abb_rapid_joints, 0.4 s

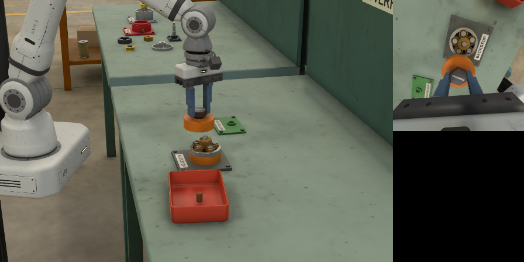R joints 6 16 104 0 61 -137, 545 -48 114, 0 0 -100, -75 -66 0, 34. Torso joints 391. Camera 815 -1568 680, -17 91 -37, 98 18 0
MoveAbsJ [5.7,15.8,103.6,0.1,60.5,-137.0], vmax, fine, tool0;
g_MoveTo 34.4;
Set_torso [391.5];

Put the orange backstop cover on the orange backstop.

MoveAbsJ [11.3,19.2,96.3,-0.2,64.1,-166.2], vmax, fine, tool0;
g_MoveTo 0.0;
